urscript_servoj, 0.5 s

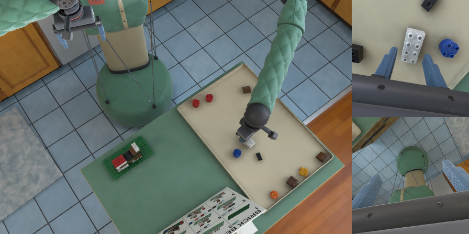R joints 116 40 -75 125 -56 103 -89, 490 -81 450, 0 0 -100, 0 -100 0, 110. L joints 96 60 -105 98 92 -79 66, 791 428 48, 0 0 -100, 48 -88 0, 47. Torso joints 656. Camera 1204 78 1335, -40 7 -91, 22 97 -3
servoj([2.0164, 0.7012, -1.3028, 2.1777, -0.9709, 1.8019, -1.5466]) # right
rq_move(0) # right
servoj([1.6769, 1.0500, -1.8393, 1.7071, 1.5972, -1.3860, 1.1462]) # left
rq_move(147) # left
set_torso([0.656])

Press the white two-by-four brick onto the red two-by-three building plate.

servoj([1.6558, 1.0459, -1.8403, 1.7040, 1.5850, -1.3680, 1.1492]) # left
